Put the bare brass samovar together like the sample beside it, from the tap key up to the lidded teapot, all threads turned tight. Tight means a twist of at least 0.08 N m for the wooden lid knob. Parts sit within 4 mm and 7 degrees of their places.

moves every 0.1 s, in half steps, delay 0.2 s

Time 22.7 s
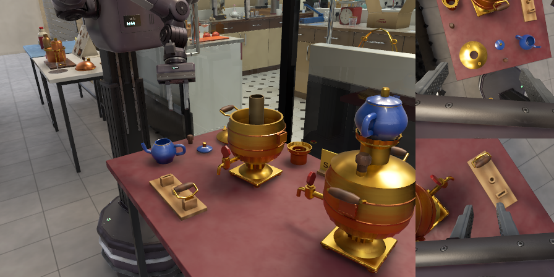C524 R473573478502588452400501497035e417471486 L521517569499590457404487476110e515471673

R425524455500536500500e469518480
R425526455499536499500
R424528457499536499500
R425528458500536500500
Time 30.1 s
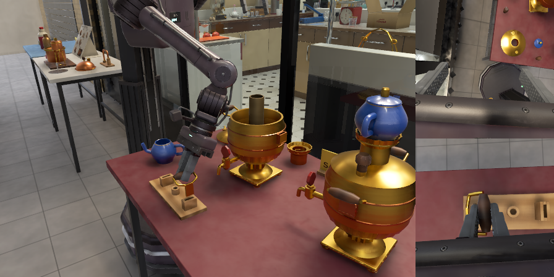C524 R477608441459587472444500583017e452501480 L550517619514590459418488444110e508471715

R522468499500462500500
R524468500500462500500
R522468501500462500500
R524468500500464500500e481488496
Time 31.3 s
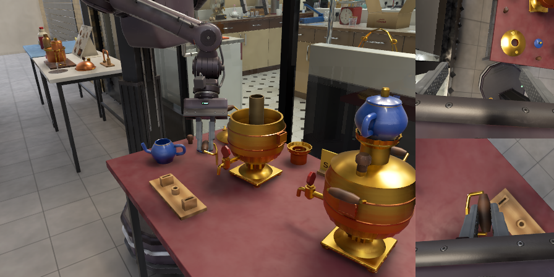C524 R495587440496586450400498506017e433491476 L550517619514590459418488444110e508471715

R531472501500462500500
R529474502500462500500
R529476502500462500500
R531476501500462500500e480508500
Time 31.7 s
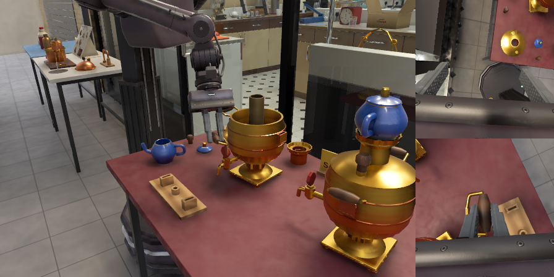C524 R502581440510587451403498477017e428489476 L550517619514590459418488444110e508471715

R531476501500462500500
R531476501500464500500
R535476504500462500500
R535478504500462500500
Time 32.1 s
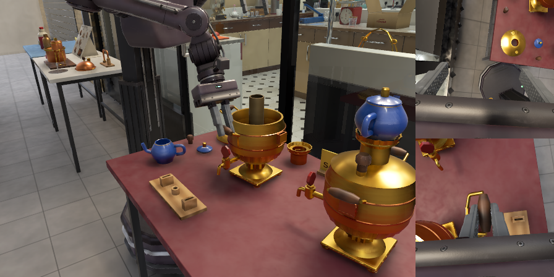C524 R509576440523587456414498450017e423490476 L550517619514590459418488444110e508471715

R533478505500462500500
R533478505499462498500
R534480507499462498500
R534482507500462500500
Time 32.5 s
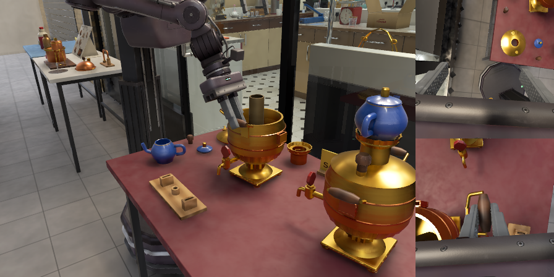C524 R517572441535587465432498427017e422489476 L550517619514590459418488444110e508471715

R534482507498464501500
R535484509498464501500
R535486511500462500500
R536488512500462500500e533488501
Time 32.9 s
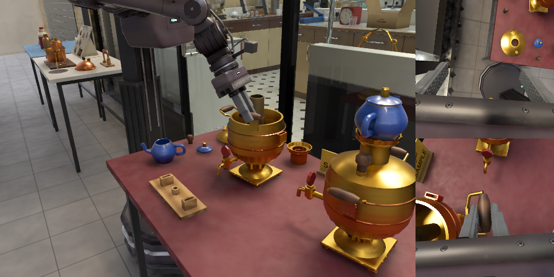C524 R525568442544587476456497410017e424488476 L550517619514590459418488444110e508471715

R534490513500462500500e536486502
R533490516499462498500
R534494518499462498500
R534498518500464500500
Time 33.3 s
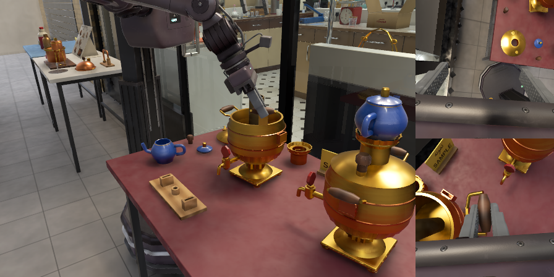C524 R533566444549587490484497401017e430486476 L550517619514590459418488444110e508471715

R532500518500464500500
R531500521500462500500
R529504522498462501500
R528508523497462499500
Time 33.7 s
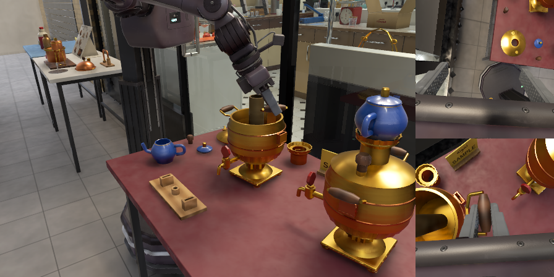C524 R541566448550586504513497401017e438485477 L550517619514590459418488444110e508471715

R526510524499464498500
R524510524500464500500
R522514525500462500500
R519514524500466500500
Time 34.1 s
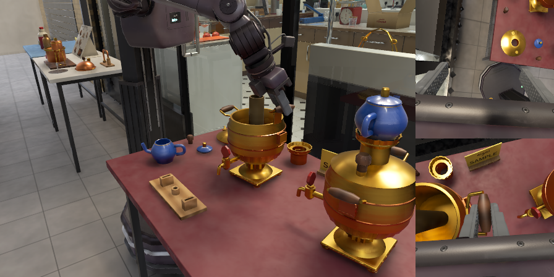C524 R548568453547586518541496409017e449486479 L550517619514590459418488444110e508471715

R509510516500480500500
hold
R496496502
R496496502499500498500
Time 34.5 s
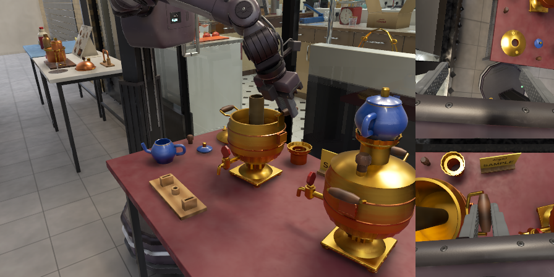C524 R552571457542587527559496419017e459487483 L550517619514590459418488444110e508471715

hold
R498498501500500500500
hold
R499500503500498500500
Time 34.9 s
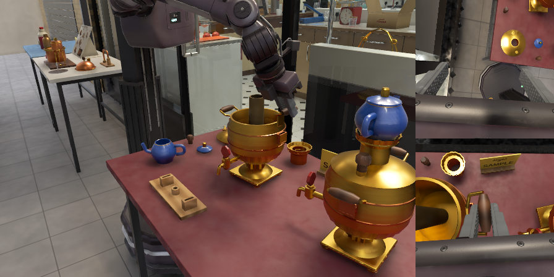C524 R551571457543586527559495419017e458487482 L550517619514590459418488444110e508471715

R501504506500492500500
R505510511500486500500
R505512511500488500500
R501510506
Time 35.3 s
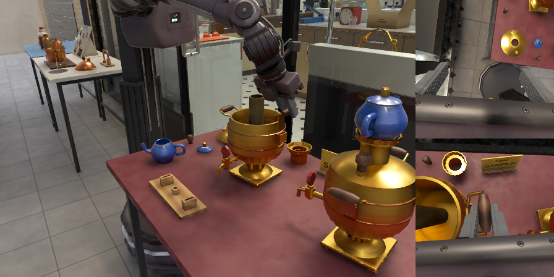C524 R552572457542586528563496422017e460488483 L550517619514590459418488444110e508471715

hold
R496498502
hold
hold
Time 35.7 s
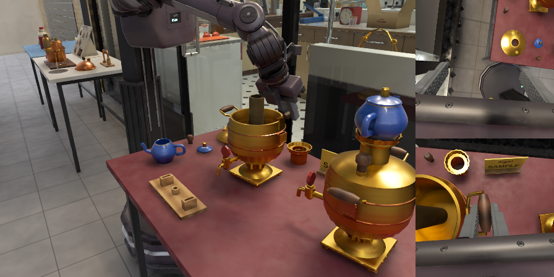C524 R553574458540586530565496425017e463489484 L550517619514590459418488444110e508471715

R501502502
R503506501501498502500
R501510502
R499512503498500501500
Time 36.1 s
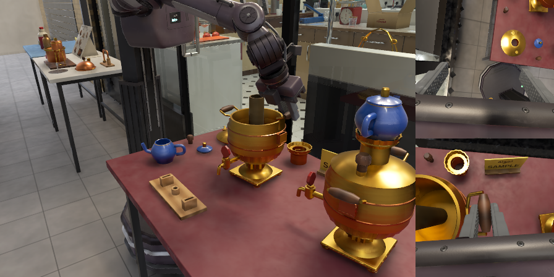C524 R553574458540586530566496425017e463489484 L550517619514590459418488444110e508471715

R496518502
R496522500
R498524501
R498522501
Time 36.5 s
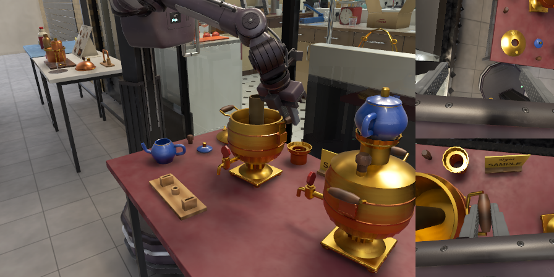C524 R553578458539587530566496425017e465491485 L550517619514590459418488444110e508471715

R498516501
R496512502
R496506502
R498502501
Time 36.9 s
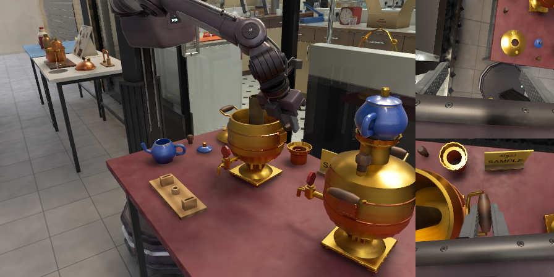C524 R553583458539587530566496425017e466494486 L550517619514590459418488444110e508471715

hold
hold
R496498502500500500518
hold
hold
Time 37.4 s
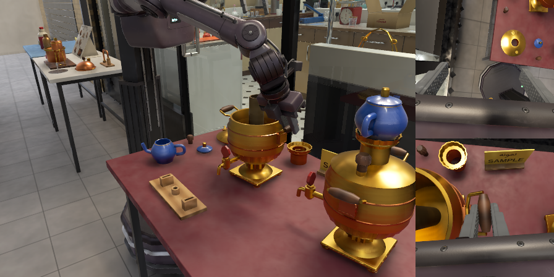C524 R553583458539587530566496425017e466495486 L550517619514590459418488444110e508471715

R498496501
hold
hold
R497498503
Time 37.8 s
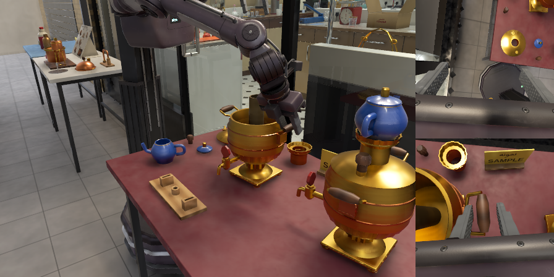C524 R553583458539587530566496425035e466495486 L550517619514590459418488444110e508471715

hold
hold
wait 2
R495498504
hold
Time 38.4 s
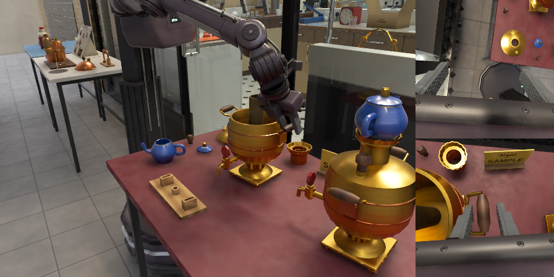C524 R553583458539587530566496425035e466495486 L550517619514590459418488444110e508471715

hold
R490484498
R484466494
R476444491
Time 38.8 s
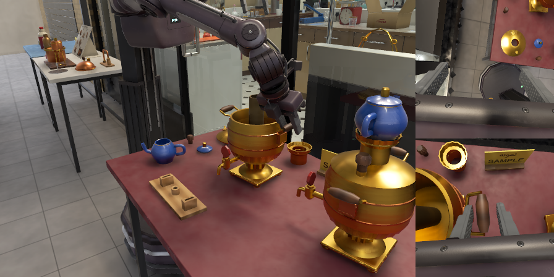C524 R553583458539587530566496425035e466495485 L550517619514590459418488444110e508471715

R472428495
R478416519e467462490
R485412546501498502487e465464491
R485422570501496502500
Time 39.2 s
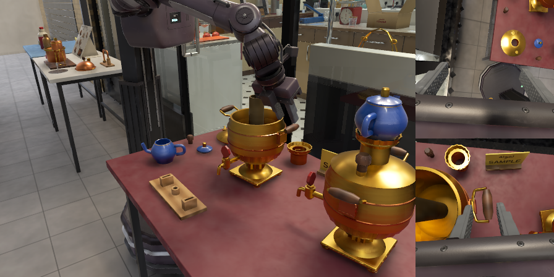C524 R550574457540587530566496425035e460487483 L550517619514590459418488444110e508471715

R479438586499496503500
R471462596499496503500
R466484601501494502500
R462506602501494502500
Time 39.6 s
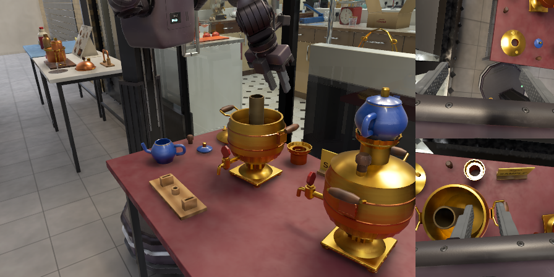C524 R546556471538587530567496426027e449479481 L550517619514590459418488444110e508471715

R461520598499496503500
R461532594499496503500
R460542592501496502500
R459548590501494502500
